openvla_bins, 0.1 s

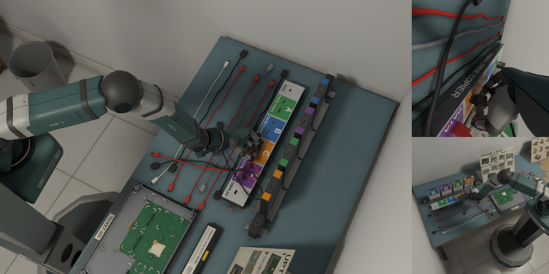R 174 52 1513, 74 62 25, 49 -76 43, 8, tips 13 31 106, 18 64 108, 6 45 63. Base. Camera 1431, -7 -44 -89

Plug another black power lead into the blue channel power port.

128 127 128 130 128 129 0 128 128 128 128 128 128 128 128 128 128 128 128
